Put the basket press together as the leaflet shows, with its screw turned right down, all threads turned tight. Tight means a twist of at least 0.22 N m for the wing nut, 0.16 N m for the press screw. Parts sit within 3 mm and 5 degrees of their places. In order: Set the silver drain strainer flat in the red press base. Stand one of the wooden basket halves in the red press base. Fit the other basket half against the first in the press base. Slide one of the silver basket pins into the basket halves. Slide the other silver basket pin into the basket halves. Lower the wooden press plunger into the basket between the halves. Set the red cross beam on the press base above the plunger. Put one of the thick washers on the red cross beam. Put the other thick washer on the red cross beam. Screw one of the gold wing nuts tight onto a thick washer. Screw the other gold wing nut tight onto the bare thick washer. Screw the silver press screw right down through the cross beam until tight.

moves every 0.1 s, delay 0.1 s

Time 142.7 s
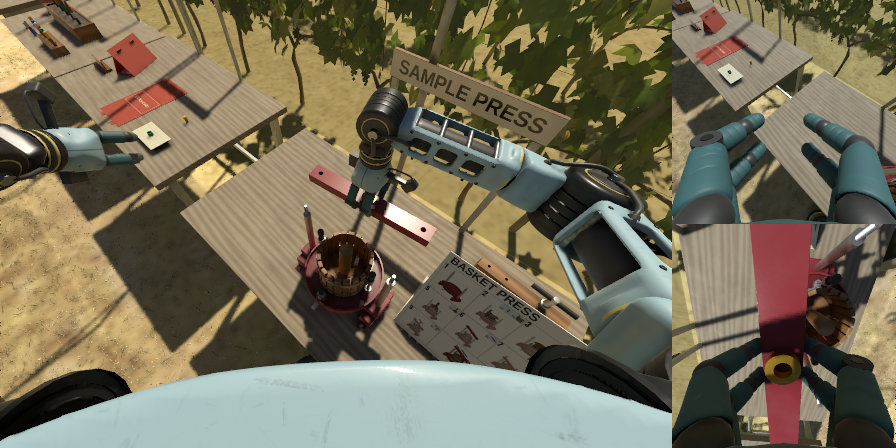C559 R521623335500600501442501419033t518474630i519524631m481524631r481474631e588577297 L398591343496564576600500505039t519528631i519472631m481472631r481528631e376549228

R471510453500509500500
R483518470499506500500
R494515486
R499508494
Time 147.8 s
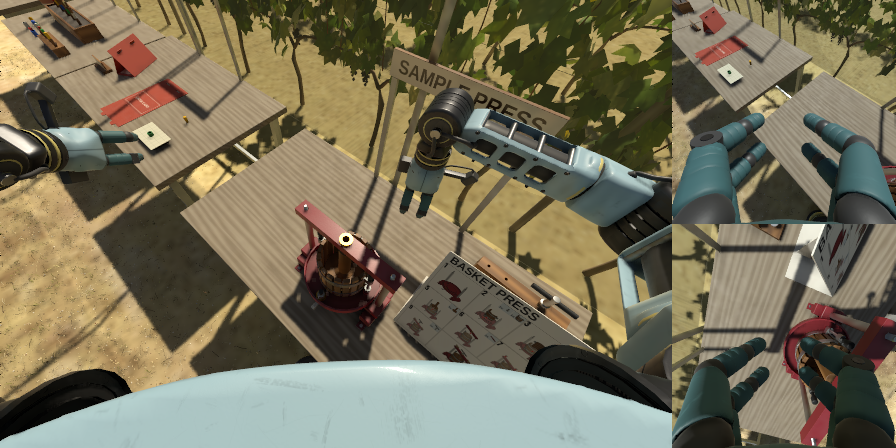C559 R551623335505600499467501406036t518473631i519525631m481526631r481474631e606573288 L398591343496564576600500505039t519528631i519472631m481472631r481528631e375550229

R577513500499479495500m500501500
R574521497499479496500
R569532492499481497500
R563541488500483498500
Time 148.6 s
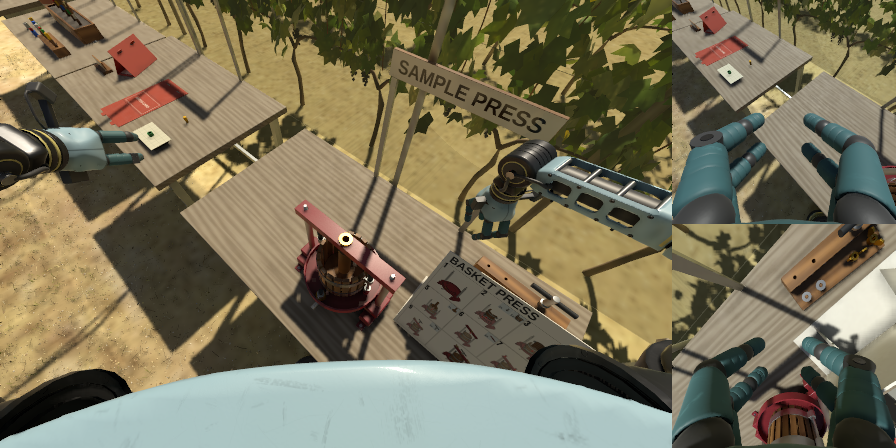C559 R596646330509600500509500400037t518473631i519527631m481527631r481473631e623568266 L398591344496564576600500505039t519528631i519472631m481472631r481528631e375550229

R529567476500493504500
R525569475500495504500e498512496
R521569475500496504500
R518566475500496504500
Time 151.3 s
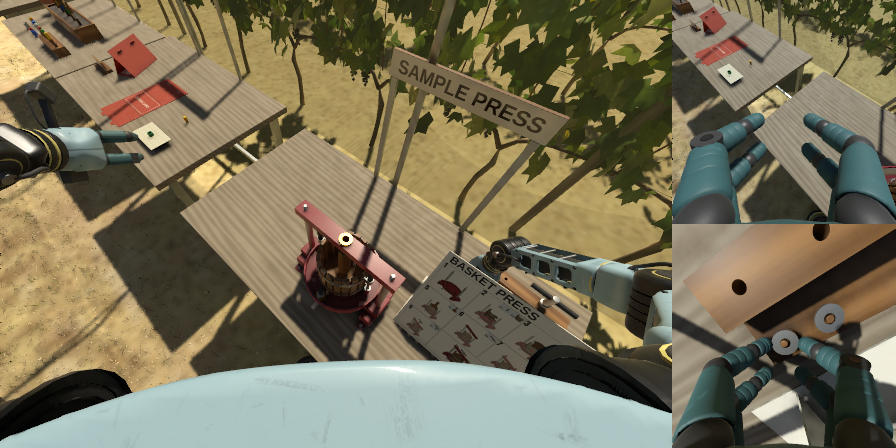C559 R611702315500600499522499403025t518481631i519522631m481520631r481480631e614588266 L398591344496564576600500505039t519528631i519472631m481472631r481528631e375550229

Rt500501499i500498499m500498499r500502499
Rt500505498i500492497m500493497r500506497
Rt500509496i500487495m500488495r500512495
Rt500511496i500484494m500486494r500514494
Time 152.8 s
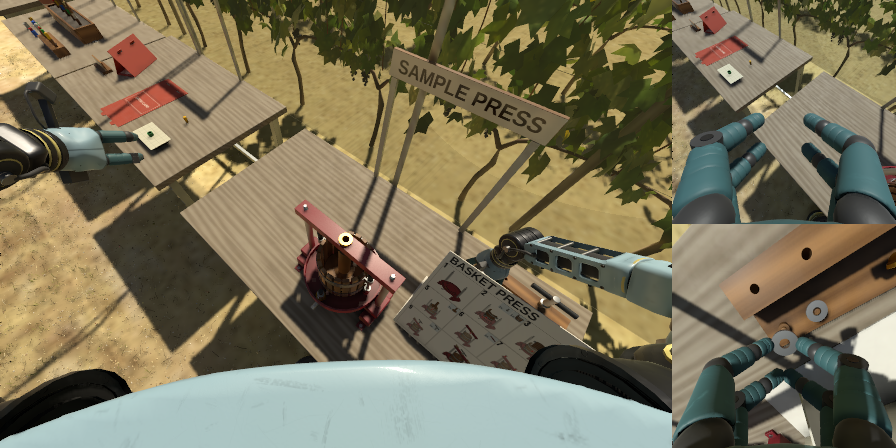C559 R610688315501600500522500403021t518483630i519520631m481506627r481493627e621579262 L398591344496564576600500505039t519528631i519472631m481472631r481528631e375550229

R496420498
R495420498499499501500
R489422496
R481424494499499501500
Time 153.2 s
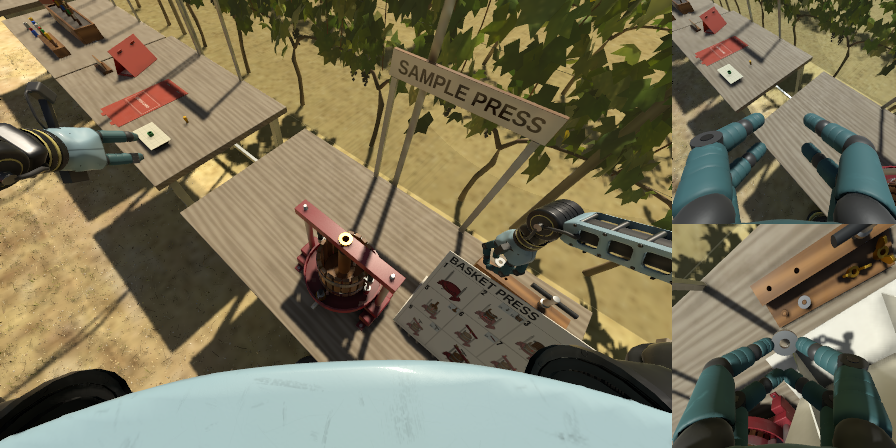C559 R609661315500600501523501403021t518483630i519520631m481506627r481493627e628564253 L398591344496564576600500505039t519528631i519472631m481472631r481528631e375550229

R468430491
R455438488
R443451485499499500500
R434463482499498500500
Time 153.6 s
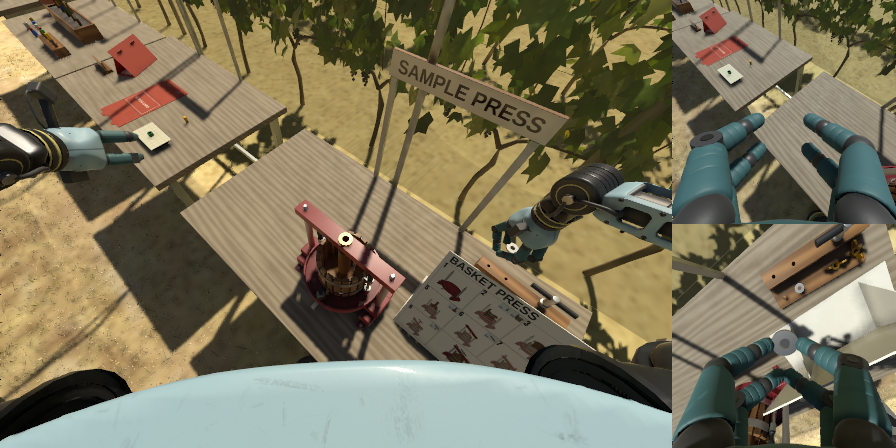C559 R602639313500600501524501403021t518483630i519520631m481506627r481493627e630555247 L398591344496564576600500505039t519528631i519472631m481472631r481528631e375550229

R428476481
R425486480
R423493480499499501500e487528543
R423497480e480531551
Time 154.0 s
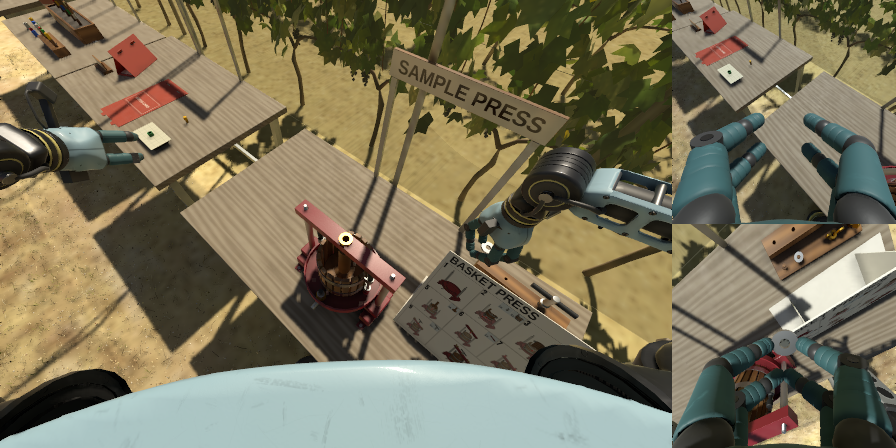C559 R576626306501600500525500403021t518483630i519520631m481506627r481493627e629558253 L398591344496564576600500505039t519528631i519472631m481472631r481528631e375550230

R422499480
R423499479500498501500
R424499480500498501500
R429501480500497501500
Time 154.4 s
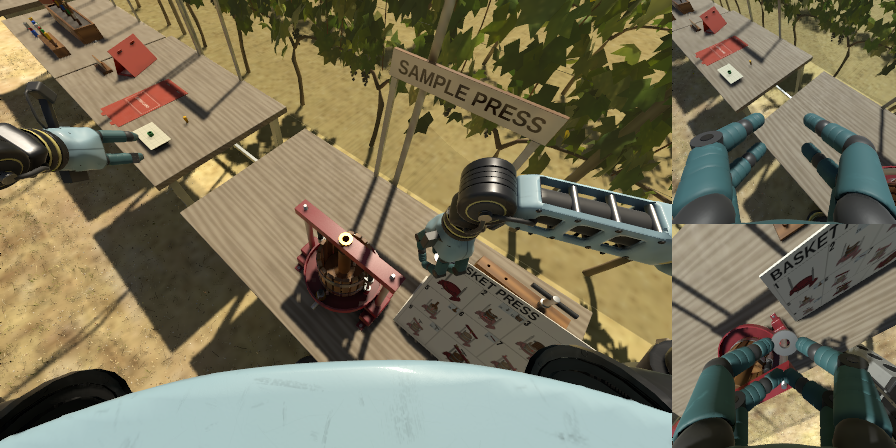C559 R552626301500600500526500403021t518483630i519520631m481506627r481493627e620570271 L398591344496564576600500505039t519528631i519472631m481472631r481528631e375550229

R449511486
R472521491500498501500
R491520495
hold
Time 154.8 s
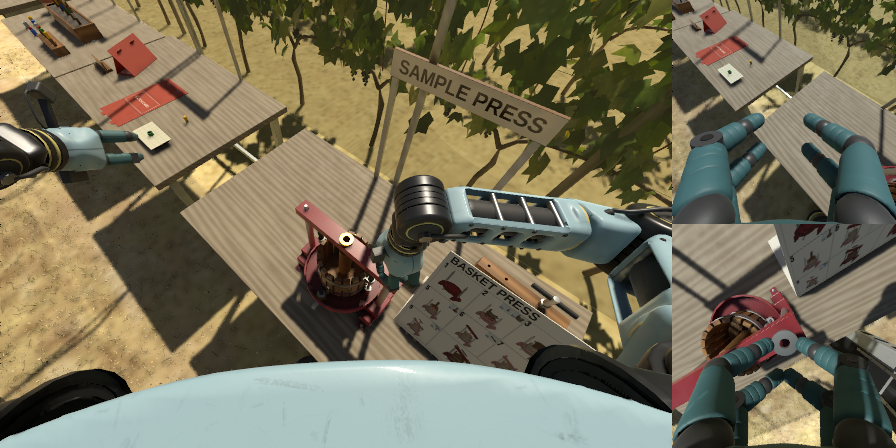C559 R531628295501600500529500404021t518483630i519520631m481506627r481493627e606580285 L398591344496564576600500505039t519528631i519472631m481472631r481528631e376550229

hold
hold
R500500500
hold
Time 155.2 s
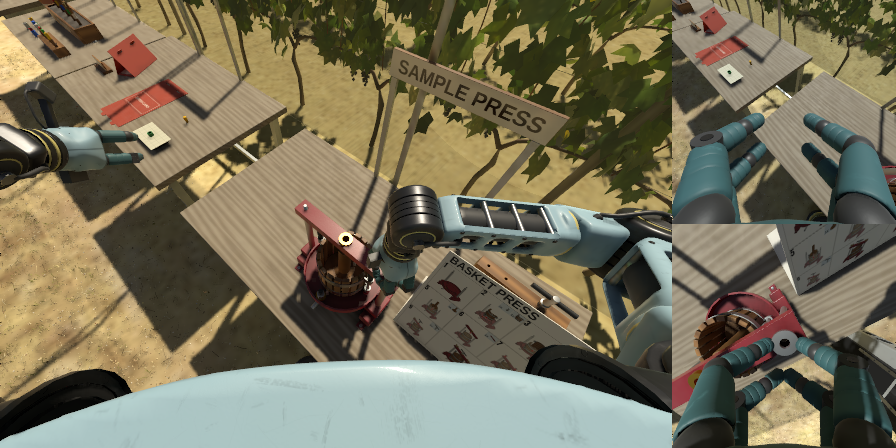C559 R529632294500600500529500404021t518483630i519520631m481506627r481493627e605582284 L398591344496564576600500505039t519528631i519472631m481472631r481528631e375550229

R500502500499500499500
R501505500499500497500
R501507500
R501508500
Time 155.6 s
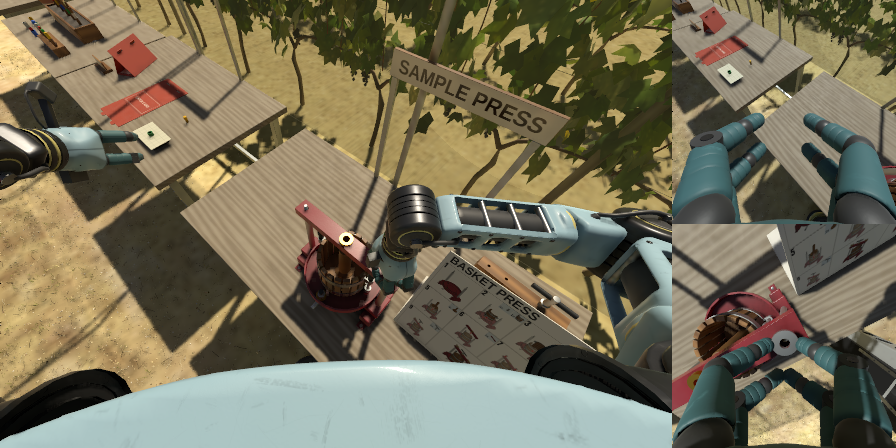C559 R529632294501600499529499404021t518483630i519520631m481506627r481493627e604582285 L398591344496564576600500505039t519528631i519472631m481472631r481528631e375550229

R501508499
R501508498
hold
hold
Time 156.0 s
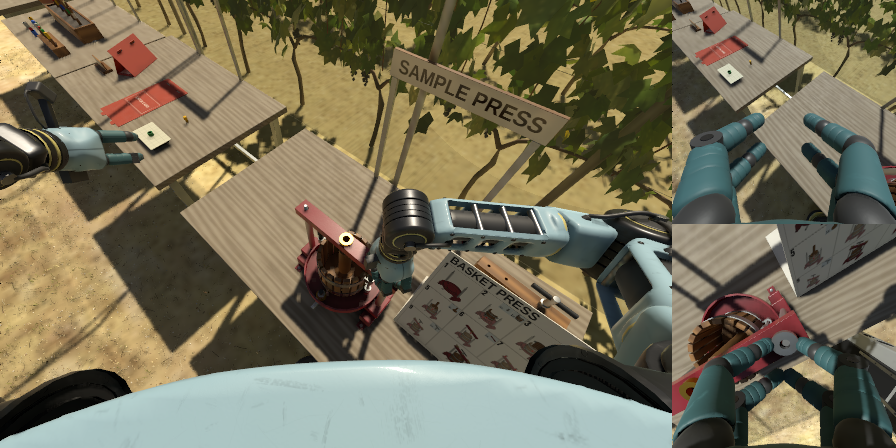C559 R529635294503600499529498404020t518483630i519520631m481506627r481493627e603583285 L398591344496564576600500505039t519528631i519472631m481472631r481528631e375550229

hold
hold
hold
hold
R502500499
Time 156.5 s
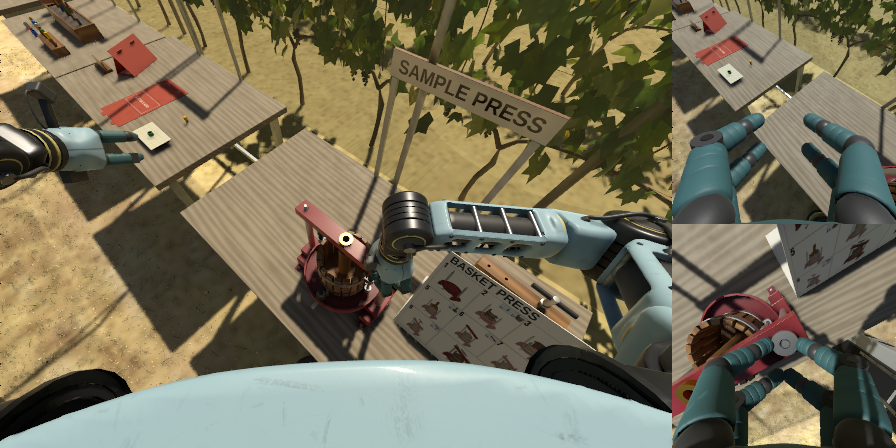C559 R529636294503600499529498404020t518483630i519520631m481506627r481493627e603583284 L398591344496564576600500505039t519528631i519472631m481472631r481528631e375550229

hold
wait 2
Rt500505499i500491497m500498499r500502499
Rt500501500i500501500m500501500r500501500
Rt500498500i500502500m500502500r500498500
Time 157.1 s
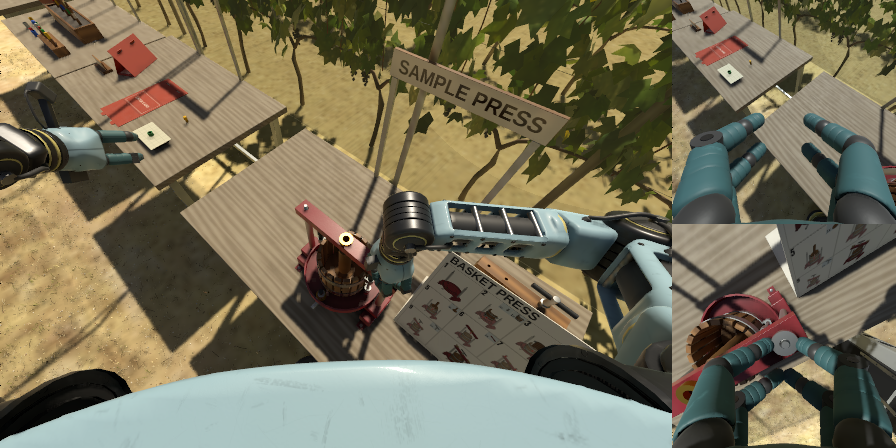C559 R529636295502600499529498404021t518483630i519520631m481506627r481493627e604583284 L398591344496564576600500505039t519528631i519472631m481472631r481528631e375550229

Rt500496500i500504500m500504500r500496500
Rt500492500i500506500m500512502r500488502
Rt500491501m500514503r500486503
Rt500491501i500501500m500513503r500487503
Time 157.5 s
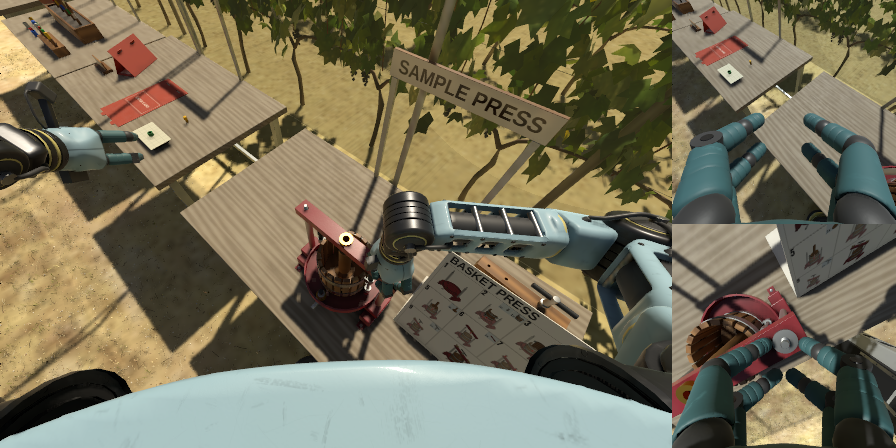C559 R529636295503600499529498404027t518480630i519523631m481509627r481491627e604583284 L398591344496564576600500505039t519528631i519472631m481472631r481528631e375550229

Rt500493501
Rt500494500i500499500m500505501r500495501
Rr500496501
Rt500501500i500498500m500499500r500499501
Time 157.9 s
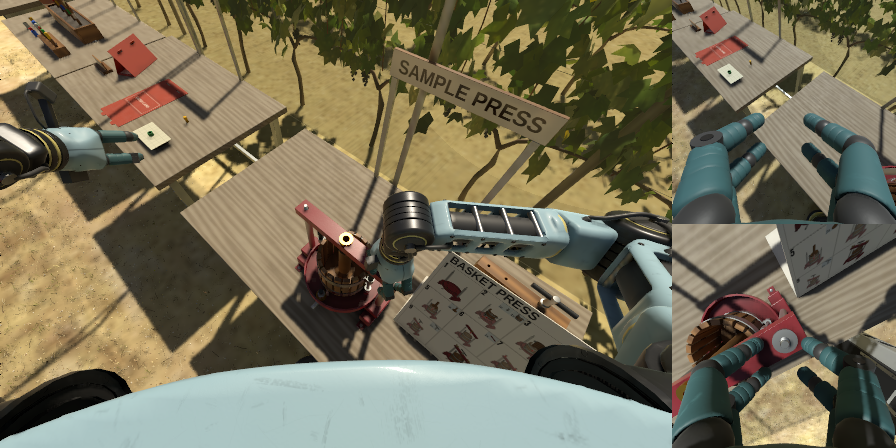C559 R529636295502600499529498404039t518470631i519526631m481523631r481478630e604583285 L398591344496564576600500505039t519528631i519472631m481472631r481528631e375550229

Rt500507499i500492498m500493498r500505499
Rt500512498i500486496m500487496r500511497
Rt500512497i500485495m500486495r500514495
R501493499t500499501i500506502m500507502r500493502
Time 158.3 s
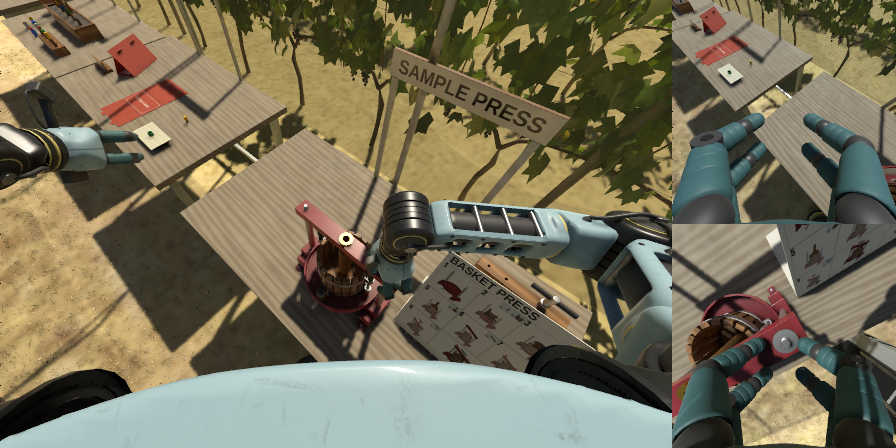C559 R529636295502600499529498404028t518475630i519519630m481518629r481481630e604583284 L398591344496564576600500505039t519528631i519472631m481472631r481528631e375550229

R501480499i500512503r500488503
R510467503500506500500t500501502i500507503m500504503r500496503
R527461510500516499500t500503501i500502501m500498501
R545462518500528498500t500505500i500501500r500504500
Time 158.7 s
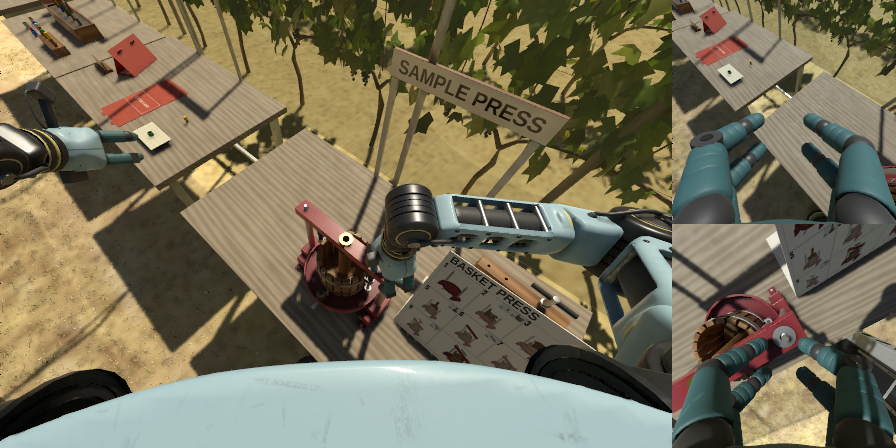C559 R530631295502600499528498404030t518476631i519523631m481522631r481478631e604581285 L398591344496564576600500505039t519528631i519472631m481472631r481528631e375550229

R560466523499538498500t500502500i500497500
R569472524499545497500t500505498i500490498m500493498r500507498
R574477522498550496500t500502500i500495500m500499500r500501500
R577483519497554495500t500503499i500497499m500497499r500503499
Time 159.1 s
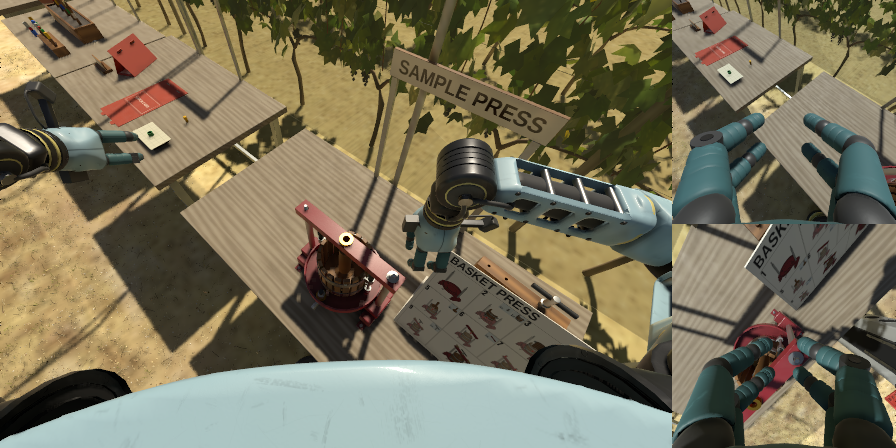C559 R548618302503600497488497401022t518482631i519520631m481517630r481483630e617572276 L398591344496564576600500505039t519528631i519472631m481472631r481528631e375550229

R578487516496557495500t500506499i500494498m500492498r500508498
R579491513495559495500t500499501i500501501m500502501r500498501
R580495510494560495500
R580505508494560495500
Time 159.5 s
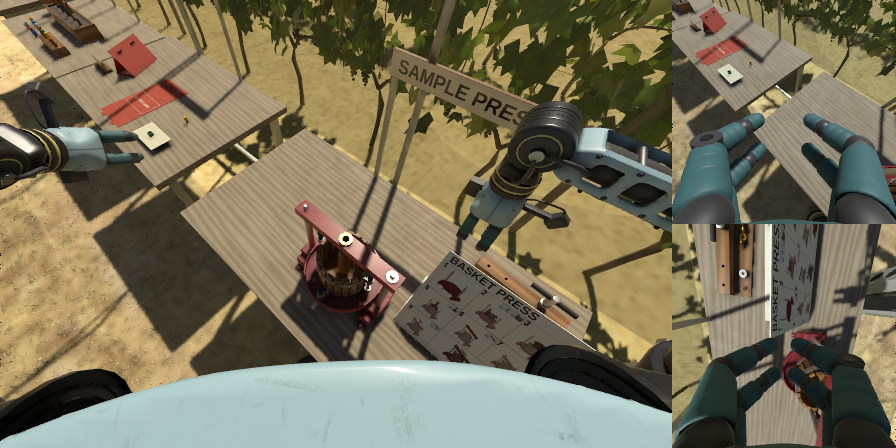C559 R574613308504599490429495429012t518486630i519514630m481512629r481488629e626561260 L398591344496564576600500505039t519528631i519472631m481472631r481528631e375550229

R577518506496560495500
R570534503498556495500
R561548500500551495500
R550560497502544495500
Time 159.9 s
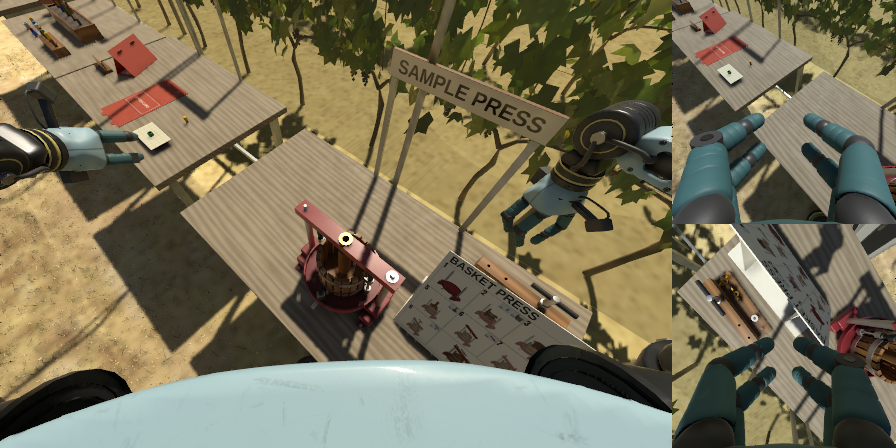C559 R600618311498598482400497493019t518482631i519517631m481517631r481483631e629555250 L398591344496564576600500505039t519528631i519472631m481472631r481528631e375550229

R540568496503537495500
R531574494504531496500
R525577493505526496500
R519578492506522496500
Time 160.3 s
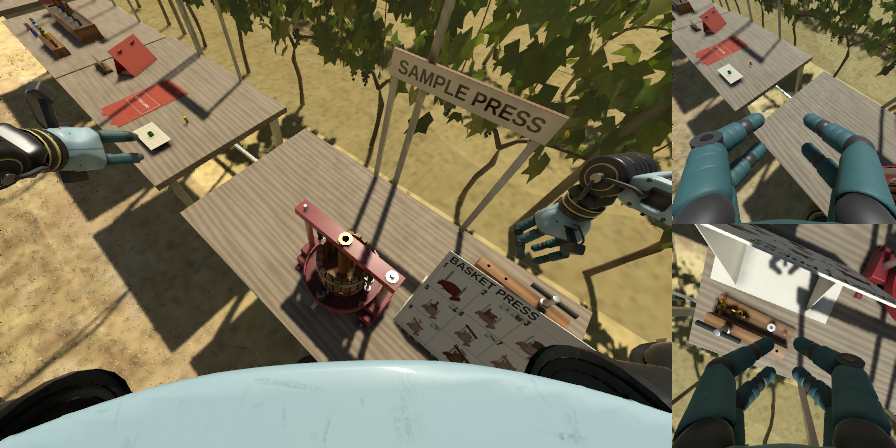C559 R614637311495599485407501536019t518482631i519518631m481517631r481483631e629557249 L398591344496564576600500505039t519528631i519472631m481472631r481528631e375550229

R515579492507519495500
R513579492507517495500e492530517
R511579491506516496500e489533519
R510570492506514496500e488533517
